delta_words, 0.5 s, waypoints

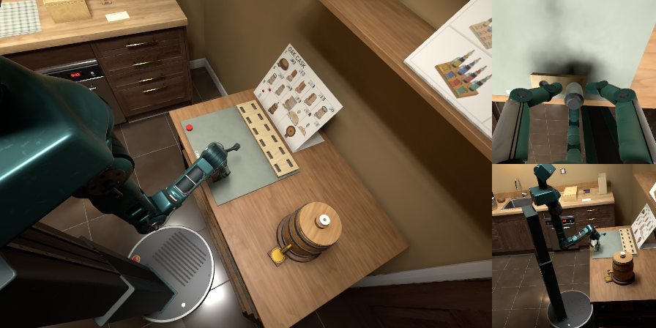R -23 864 450, 0 100 0, 0 0 -100, 44, tips 0 -30 152, 26 15 152, -26 15 152. Base. Camera 925, 10 86 49, 99 -12 0

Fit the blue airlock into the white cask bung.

R right 0 tipaway 0 close 15t500509500i493496500m507496500 B500500500
